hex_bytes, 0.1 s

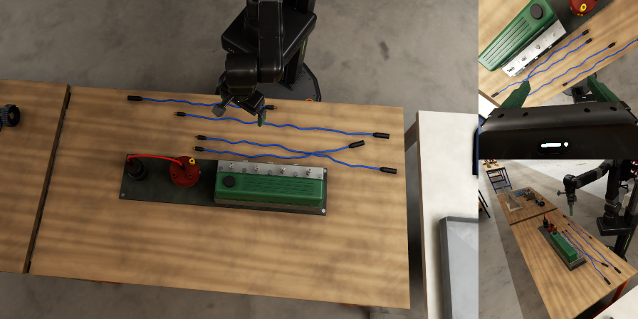R -28 1092 510, 0 100 0, -81 0 59, 110. Base. Camera 1434, -3 95 32, 100 4 0

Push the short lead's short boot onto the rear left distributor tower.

8008008008008008000008F570D801
